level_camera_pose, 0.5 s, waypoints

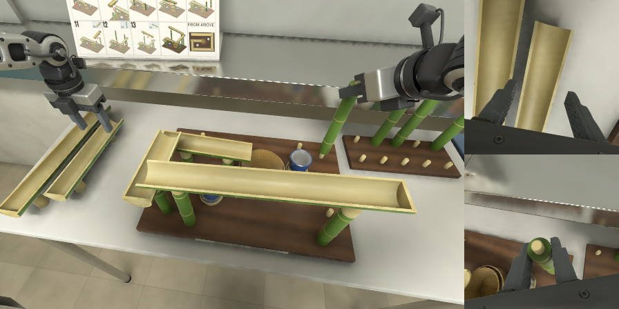R 244 280 387, -21 69 69, 96 0 29, 25. L -367 429 438, 0 100 0, 99 0 -14, 64. Base. Head 8 52. Camera 513, 0 78 62, 100 0 0
R561570347479569569596500529025 L408607360500600500599500486064 B500500500 E500500

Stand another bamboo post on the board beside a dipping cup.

R561575347479570569596500529022
